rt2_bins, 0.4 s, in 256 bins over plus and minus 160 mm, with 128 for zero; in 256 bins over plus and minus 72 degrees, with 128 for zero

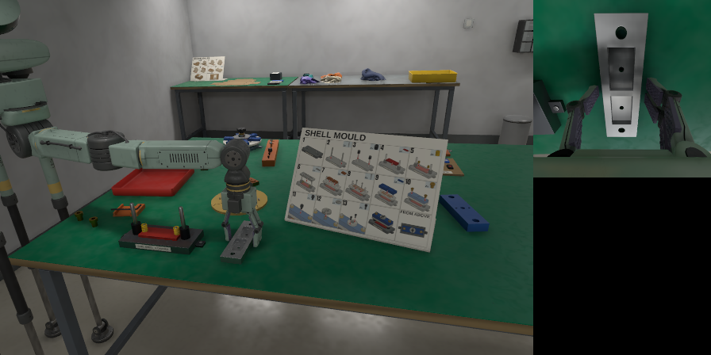R 936 -84 22, 0 0 -100, 100 -5 0, 74. Base. Camera 1216 -896 552, -22 90 -38, 97 22 -5

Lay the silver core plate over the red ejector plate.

0 128 128 126 128 128 128 182 128 128 128
